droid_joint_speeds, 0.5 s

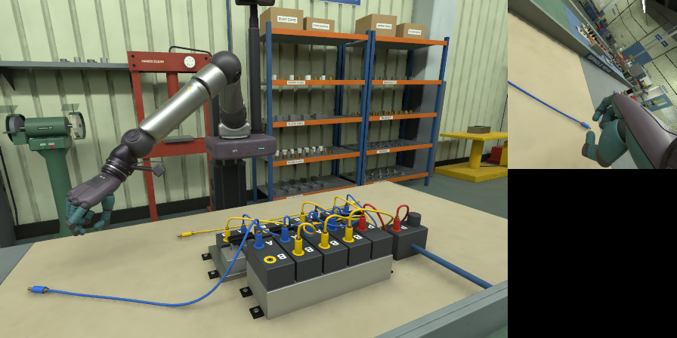R joints 21 64 -40 75 -84 -13 102, 548 -505 932, -3 -29 -96, 74 -65 17, 10, tips 17 29 107, 17 65 108, 6 44 74, -10 40 66, -21 39 60. Torso joints 744. Base. Camera 1195 -350 1212, -90 35 -25, 37 93 -3

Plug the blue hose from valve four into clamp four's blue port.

[0.02, 0.60, -0.57, -0.65, -0.66, -0.20, 0.67, 0.89, 0.000, 0.000, 0.000, 0.000, 0.000, 0.000, 0.000, 0.000, 0.000, 0.000, 0.000, 0.000, 0.000, 0.000, 0.000, 0.000, 0.000, 0.000, 0.000]
